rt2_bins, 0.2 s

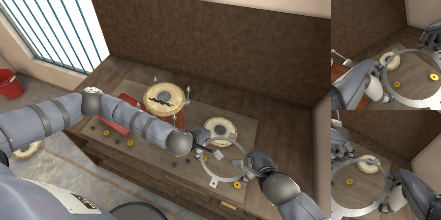R 446 -345 153, 3 19 -98, 100 -8 1, 47, tips 11 4 123, 15 89 124, 7 44 74, -10 40 66, -22 39 60. L 457 -192 151, 0 -21 -98, -100 6 -1, 46, tips 10 -5 123, 15 -89 124, 6 -43 74, -10 -40 66, -21 -39 60. Base. Camera 143 -209 789, 53 29 -80, 43 -90 -4

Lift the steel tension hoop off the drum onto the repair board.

0 121 124 94 128 128 108 137 128 128 128 128 128 128 128 128 128 128 128 128 128 128 128 132 123 94 128 128 108 140 128 128 128 128 128 128 128 128 128 128 128 128 128 128 128 128 128 128
